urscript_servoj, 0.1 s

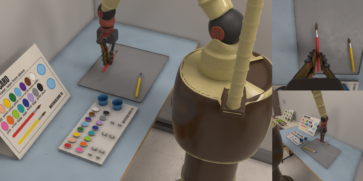R joints 29 41 38 73 0 27 68, 567 -297 84, 1 0 -100, -99 12 -1, 11. Torso joints 385. Base. Camera 63 1256 1284, 17 -74 -65, -97 -23 1
servoj([0.5079, 0.7076, 0.6655, 1.2743, 0.0027, 0.4794, 1.1781])
rq_move(233)
set_torso([0.385])
set_base([0.000, 0.000, 0.0000])

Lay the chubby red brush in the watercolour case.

servoj([0.4250, 0.6324, 0.7178, 1.3697, 0.0174, 0.4112, 1.2630])
rq_move(240)
